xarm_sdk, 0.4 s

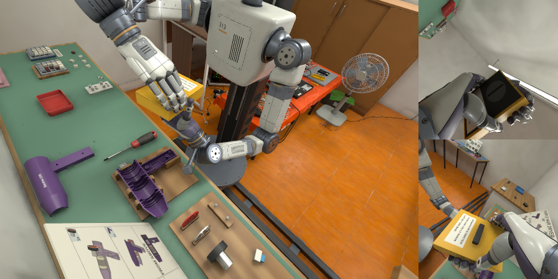R 528 120 1093, -21 0 -98, -16 99 4, 96, tips 15 -12 123, 21 104 125, 4 104 126, -13 105 122, -29 100 104. L 506 117 1071, 6 -10 99, -32 94 12, 96, tips 14 10 123, 21 -109 122, 4 -105 126, -13 -103 122, -28 -101 104. Base. Camera 787 467 1399, -56 -40 -73, -69 71 14
right.set_servo_cartesian([528.1, 119.9, 1093.4, 177.9, -11.7, -170.1])
right.set_gripper_position(850)
right.move_thumb(15.4, -12.1, 123.0)
right.move_index(20.8, 104.3, 124.7)
right.move_middle(3.8, 103.9, 125.6)
right.move_ring(-12.8, 104.6, 121.7)
right.move_little(-28.6, 100.2, 104.3)
left.set_servo_cartesian([505.8, 117.3, 1071.5, 6.8, 1.2, 19.1])
left.set_gripper_position(850)
left.move_thumb(14.2, 9.8, 123.1)
left.move_index(20.9, -108.9, 122.5)
left.move_middle(4.4, -104.7, 125.6)
left.move_ring(-12.7, -103.2, 122.0)
left.move_little(-27.7, -100.7, 104.3)
base.move(0.0, 0.0, 0.0)

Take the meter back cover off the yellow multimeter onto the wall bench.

right.set_servo_cartesian([527.5, 120.7, 1094.4, 177.9, -11.7, -170.6])
right.set_gripper_position(761)
right.move_thumb(17.9, 45.7, 122.9)
right.move_index(19.6, 71.9, 128.7)
right.move_middle(5.5, 86.8, 125.7)
right.move_ring(-11.8, 93.3, 123.7)
right.move_little(-29.8, 99.7, 104.3)
left.set_servo_cartesian([505.3, 117.7, 1072.7, 6.6, 1.2, 19.3])
left.set_gripper_position(766)
left.move_thumb(14.1, -39.5, 123.0)
left.move_index(20.5, -73.3, 127.4)
left.move_middle(4.3, -88.2, 125.9)
left.move_ring(-11.8, -92.9, 123.2)
left.move_little(-27.9, -102.3, 104.0)
base.move(0.1, 3.5, -3.5)
